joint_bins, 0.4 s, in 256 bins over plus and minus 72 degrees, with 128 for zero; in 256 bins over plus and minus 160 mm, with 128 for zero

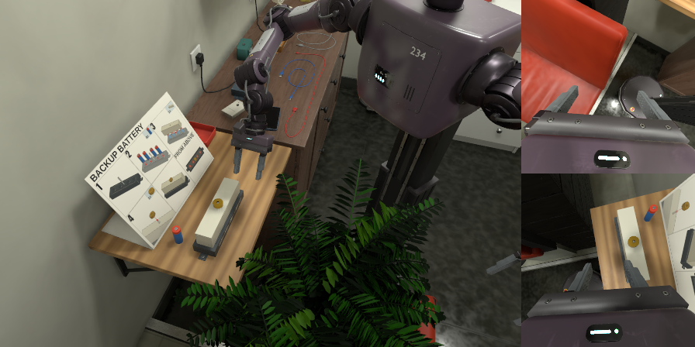R joints 3 64 -24 124 -55 -29 -99, 415 -202 1057, 39 31 -87, 52 -85 -7, 60. L joints -26 118 -90 120 56 15 -116, 137 445 1060, 49 -28 -83, -47 -88 2, 110. Torso joints 945. Base. Camera 816 441 1879, -39 -55 -74, -83 56 1

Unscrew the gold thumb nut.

174 106 103 98 86 122 161 139 128 128 128 128 128 128 128 255 129 128 128 128
